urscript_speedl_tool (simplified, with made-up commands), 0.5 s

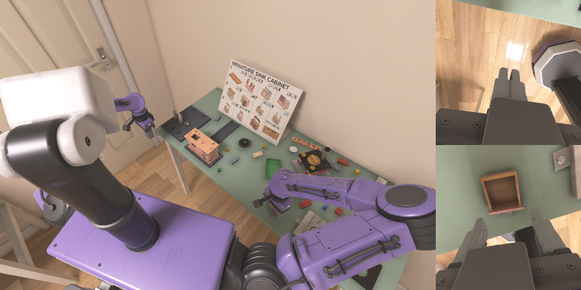R 179 832 336, 0 100 0, 57 0 -82, 66. L -373 770 694, 0 100 0, 72 0 -69, 5. Base. Camera 865, -4 78 63, 100 5 0

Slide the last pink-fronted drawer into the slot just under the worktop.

right: speedl(in_tool([0.003, -0.002, 0.048, 0.00, 0.02, 0.02]), a=5)
right: rq_move(75)
left: speedl(in_tool([0.000, 0.000, 0.000, 0.00, 0.00, 0.00]), a=5)
left: rq_move(235)
set_base([0.000, 0.000, 0.000])
